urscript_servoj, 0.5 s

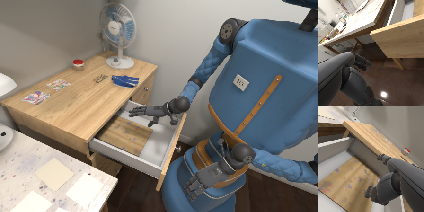R joints 9 17 -38 111 -30 -94 76, 435 -209 773, 12 -11 -99, 74 -65 16, 95, tips 16 36 123, 33 142 96, 6 154 101, -22 144 97. L joints -13 13 -30 122 -18 -69 34, 337 133 739, 0 0 -100, -100 0 0, 96, tips 17 13 122, 29 -106 123, 6 -107 125, -18 -107 121. Torso joints 377. Camera 702 289 1366, -41 -66 -63, -90 41 16
servoj([0.1559, 0.2958, -0.6706, 1.9317, -0.5226, -1.6471, 1.3341]) # right
rq_move(3) # right
set_thumb([0.016, 0.036, 0.123]) # right
set_index([0.033, 0.142, 0.096]) # right
set_middle([0.006, 0.154, 0.101]) # right
set_ring([-0.022, 0.144, 0.097]) # right
servoj([-0.2268, 0.2238, -0.5162, 2.1256, -0.3161, -1.2059, 0.5982]) # left
rq_move(0) # left
set_thumb([0.017, 0.013, 0.122]) # left
set_index([0.029, -0.106, 0.123]) # left
set_middle([0.006, -0.107, 0.125]) # left
set_ring([-0.018, -0.107, 0.121]) # left
set_torso([0.377])

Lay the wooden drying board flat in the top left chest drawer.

servoj([0.1605, 0.3015, -0.6638, 1.9520, -0.5211, -1.6615, 1.3187]) # right
set_thumb([0.016, 0.037, 0.122]) # right
set_index([0.033, 0.142, 0.097]) # right
set_middle([0.006, 0.155, 0.100]) # right
set_ring([-0.022, 0.144, 0.098]) # right
